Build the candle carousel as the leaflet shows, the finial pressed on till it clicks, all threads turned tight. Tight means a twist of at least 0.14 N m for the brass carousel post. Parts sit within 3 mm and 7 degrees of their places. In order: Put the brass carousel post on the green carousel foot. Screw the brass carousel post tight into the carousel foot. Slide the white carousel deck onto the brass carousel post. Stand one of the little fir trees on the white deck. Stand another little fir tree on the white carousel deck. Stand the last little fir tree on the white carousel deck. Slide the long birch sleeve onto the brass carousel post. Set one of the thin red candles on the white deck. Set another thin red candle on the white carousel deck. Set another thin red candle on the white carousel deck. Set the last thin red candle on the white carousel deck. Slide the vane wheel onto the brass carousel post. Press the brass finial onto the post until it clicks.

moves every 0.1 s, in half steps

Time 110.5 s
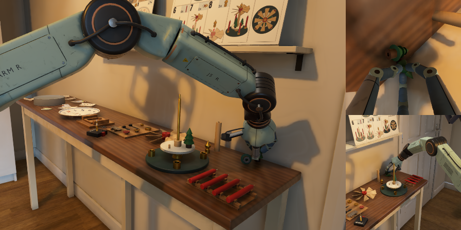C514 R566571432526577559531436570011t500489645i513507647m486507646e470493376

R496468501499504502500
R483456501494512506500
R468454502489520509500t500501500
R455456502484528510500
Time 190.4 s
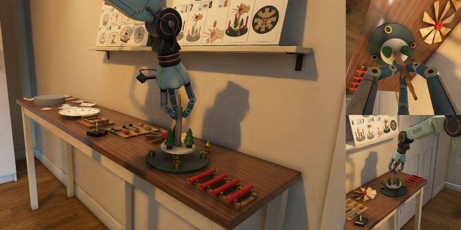C514 R504544430519595525567469568014t500486645i513508646m486508646e424454373

Rt500499500i501501500m499500500
Rt500497500i503502500m497501500
Rt500495500i504503500m496502500
Rt500494500i505503500m495503500
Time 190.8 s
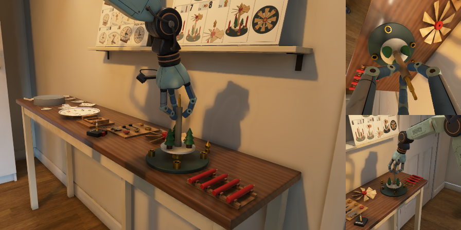C514 R505544430519595525567469568022t500481646i517510646m483509646e424454373

Rt500495501m497502501
hold
Rt500498501
Rm500501500
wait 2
R500484500t500501500m500499500
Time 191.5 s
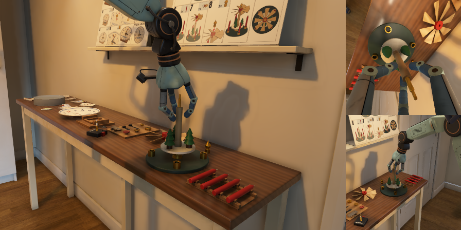C514 R505544430519595525567469568030t500477647i520512646m480512647e424454373

R500464500m500499500
R501440498500504500500
R501422498499508502500
R497410495501510504500
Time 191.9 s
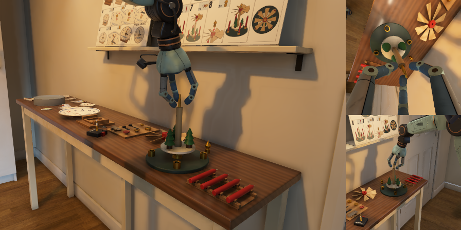C514 R505532430520595524569469566029t500478647i520511646m480511647e421452371

R495400490501514504500
R491398482499520504500
R488402479497522503500
R490412474497526503500
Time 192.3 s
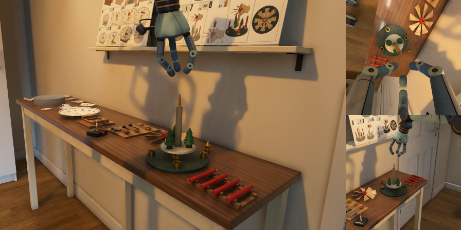C514 R503510427520596521578471556029t500478647i520511646m480511647e417450368

R492424468496528505500
R499450466494528504500
R509480465492530506500
R523514463489532507500
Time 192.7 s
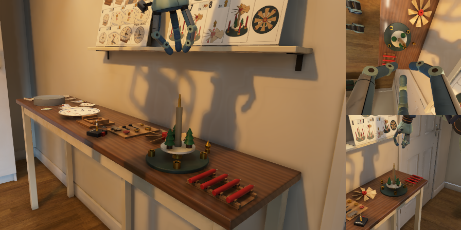C514 R502498419521597513589476538029t500478647i520511646m480511647e416450367

R536544461487534508500
R543564459486536510500
R547576459486538510500
R550576455486540510500
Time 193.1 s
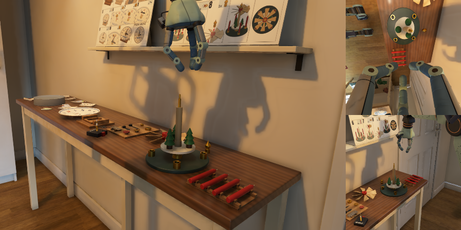C514 R511511409515599498598486513029t500478647i520511646m480511647e425454371

R552574450486544510500
R551574447488546511500
R549576447491548510500
R548576448491546510500
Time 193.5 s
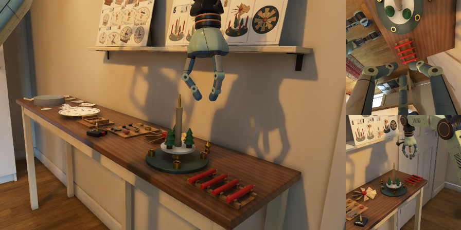C514 R522527398504599486598494480029t500478647i520511646m480511647e440462374

R546576448492542510500
R546578448493542508500
R545578447493544508500
R544578449493544508500
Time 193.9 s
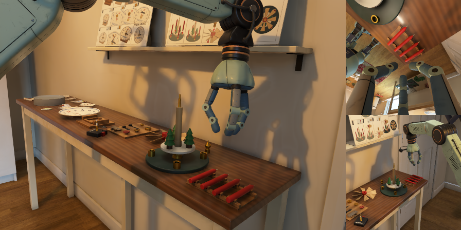C514 R532544386490598481586499449029t500478647i520511646m480511647e455473374

R541580450496542507500
R533576458496534505500
R523570468497524503500
R512552483497514501500
